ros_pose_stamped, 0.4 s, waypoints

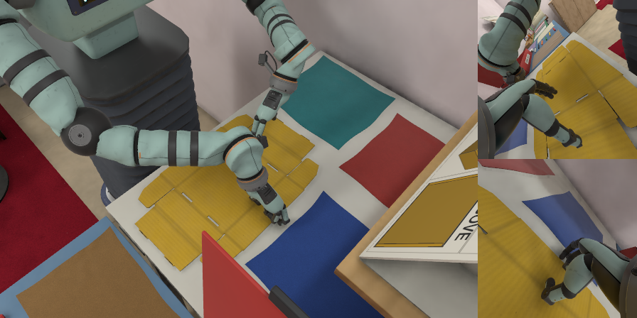R 550 -6 1, -14 0 -99, 99 2 -14, 27, tips 13 12 90, 13 67 91, 5 37 63. L 413 130 64, 0 0 -100, -25 97 0, 81, tips 13 10 103, 18 -89 104, 3 -89 106. Base. Camera 797 -332 780, -42 41 -81, 71 71 -1
right_pose: {position: {x: 0.5500, y: -0.0061, z: 0.0015}, orientation: {x: -0.700, y: -0.711, z: 0.049, w: 0.047}}
right_gripper: {position: 0.0275}
right_thumb: {thumb_x: 0.0133, thumb_y: 0.0117, thumb_z: 0.0903}
right_index: {index_x: 0.0131, index_y: 0.0669, index_z: 0.0912}
right_middle: {middle_x: 0.0052, middle_y: 0.0366, middle_z: 0.0626}
left_pose: {position: {x: 0.4129, y: 0.1300, z: 0.0640}, orientation: {x: 0.124, y: -0.992, z: 0.000, w: 0.000}}
left_gripper: {position: 0.0806}
left_thumb: {thumb_x: 0.0132, thumb_y: 0.0101, thumb_z: 0.1029}
left_index: {index_x: 0.0178, index_y: -0.0889, index_z: 0.1039}
left_middle: {middle_x: 0.0031, middle_y: -0.0892, middle_z: 0.1056}
base: {forward: 0.0000, left: 0.0000, turn_left: 0.000}

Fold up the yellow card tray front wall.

right_pose: {position: {x: 0.5365, y: -0.0050, z: 0.0000}, orientation: {x: -0.700, y: -0.711, z: 0.050, w: 0.049}}
right_gripper: {position: 0.0269}
right_thumb: {thumb_x: 0.0132, thumb_y: 0.0116, thumb_z: 0.0903}
right_index: {index_x: 0.0132, index_y: 0.0664, index_z: 0.0920}
right_middle: {middle_x: 0.0052, middle_y: 0.0366, middle_z: 0.0627}
left_pose: {position: {x: 0.4131, y: 0.1299, z: 0.0639}, orientation: {x: 0.124, y: -0.992, z: 0.000, w: 0.000}}
left_gripper: {position: 0.0802}
left_thumb: {thumb_x: 0.0131, thumb_y: 0.0098, thumb_z: 0.1028}
left_index: {index_x: 0.0178, index_y: -0.0894, index_z: 0.1040}
left_middle: {middle_x: 0.0031, middle_y: -0.0884, middle_z: 0.1058}
